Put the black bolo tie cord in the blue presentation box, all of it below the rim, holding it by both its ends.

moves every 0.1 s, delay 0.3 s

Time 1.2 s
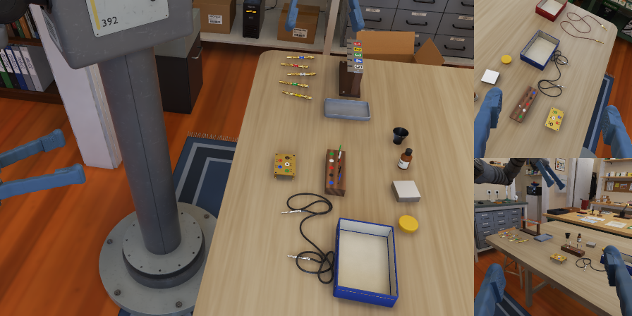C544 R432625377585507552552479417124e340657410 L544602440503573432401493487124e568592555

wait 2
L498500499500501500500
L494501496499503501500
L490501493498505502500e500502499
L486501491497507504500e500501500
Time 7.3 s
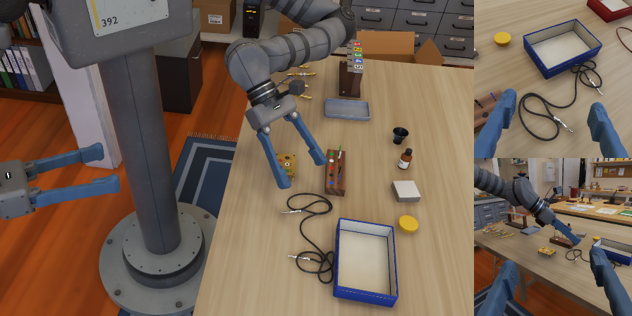C544 R449632375589514544546485413087e349660408 L536662399547567443422500437087e564629495

R564526492501512511500e541507495 L501505500
R564526492501512510491e544507497 L501505500500500500491
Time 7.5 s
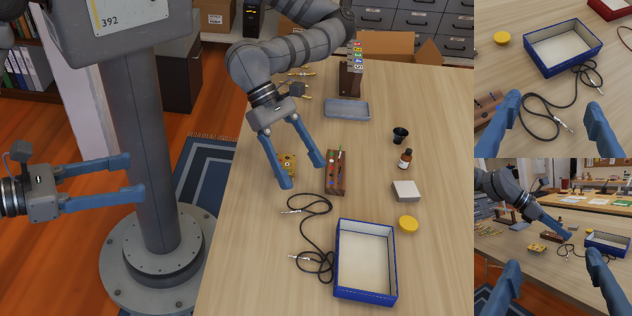C544 R459637374590520539542488410078e355663407 L537663398547567443422500437078e564629495

R564526492500513510500e546505497 L501505499
R564526492500512511491e547503497 L501504499500500500491
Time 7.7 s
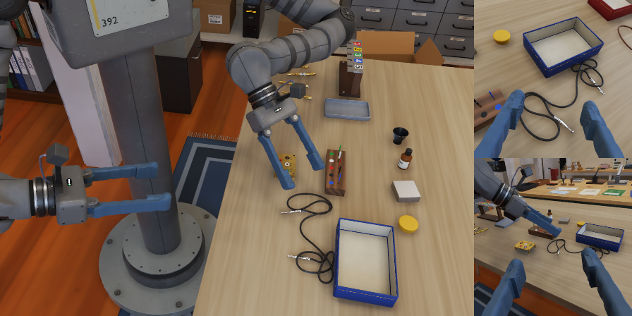C544 R470641372591525533536490407069e361664405 L537664398546567443422500437069e564629496

R564527492500512511500 L500504499
R564527492500512511490 L501505500500500500491
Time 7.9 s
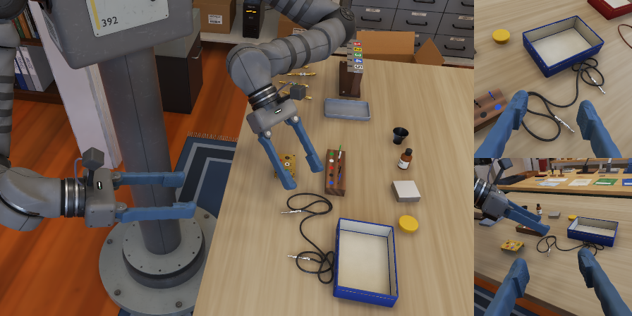C544 R481646371591531528531493405060e369665404 L537665398546567442422500438060e564630496

R564527492500512511500 L501505500
R564526492500512511497 L501505500500500500496
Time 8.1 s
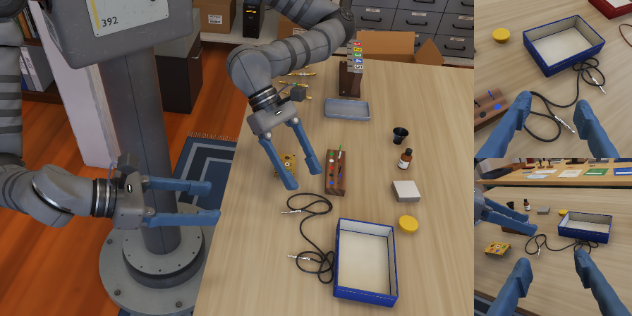C544 R492650369591536521525495403051e377665404 L537665398547567443422500437051e564630496

R563527492500512511500e548487494 L501506499
R560528493500512510500e542481487 L502508497
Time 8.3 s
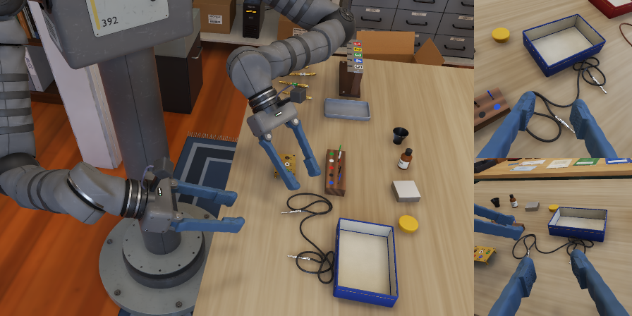C544 R503655368589542516519497402041e385665403 L537666398547567443422500437042e564630496

R555530493500511510500e534477482 L506513494
R548532494500510509500e530476481 L509519490
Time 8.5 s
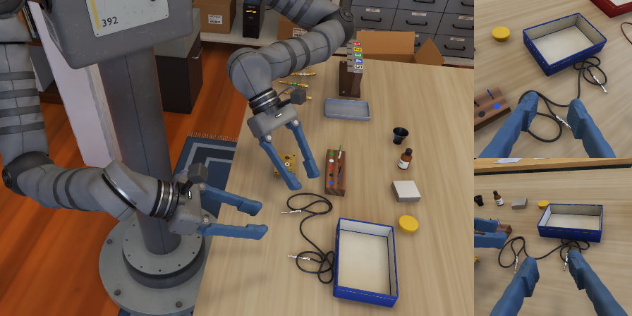C544 R514660366587547510513499401038e394664402 L538667398547567443422501437038e563630497

R539532494500509507500e524478484 L512524487
R530531496500508506500e521484491 L512526486
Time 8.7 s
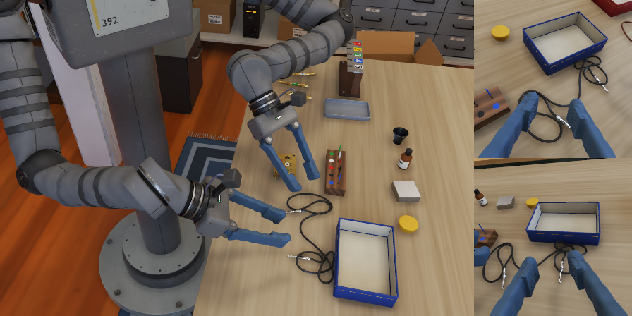C544 R525664365585553505506500400038e402661400 L538668398547567443422501437038e563631497

R520525497500506504500e516489495 L511521488
R513518498500504503500e511493498 L508515491
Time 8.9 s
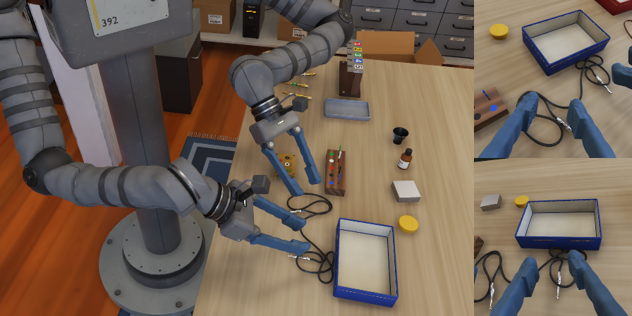C544 R534669364582557500500500400038e407657396 L539671396547567443422501437038e563631497

R506510499 L504509495
hold
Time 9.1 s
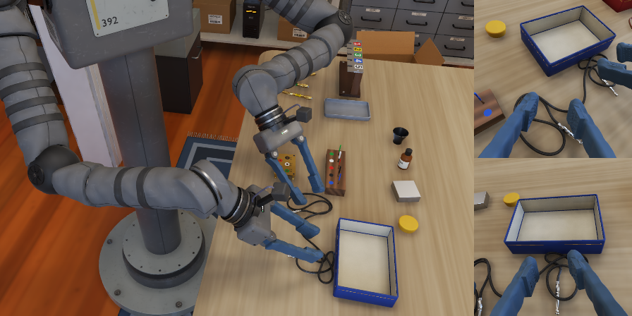C544 R540675363580560497496500400038e411653394 L541676394547567443422501437038e563632496

hold
hold
